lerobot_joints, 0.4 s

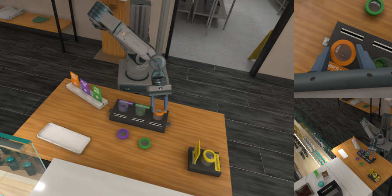R joints 61 42 95 130 -82 49 -111, 517 92 81, 53 9 -84, 19 -98 2, 52. Torso joints 402. Camera 1151 -70 748, -72 11 -68, 5 99 10
{"j1.pos": 60.5, "j2.pos": 42.4, "j3.pos": 95.0, "j4.pos": 129.7, "j5.pos": -82.2, "j6.pos": 48.7, "j7.pos": -110.5, "grip.pos": 47, "t1.pos": 402.1}

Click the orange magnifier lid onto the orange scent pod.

{"j1.pos": 59.2, "j2.pos": 42.6, "j3.pos": 93.1, "j4.pos": 129.9, "j5.pos": -83.3, "j6.pos": 48.3, "j7.pos": -109.7, "grip.pos": 38, "t1.pos": 402.0}
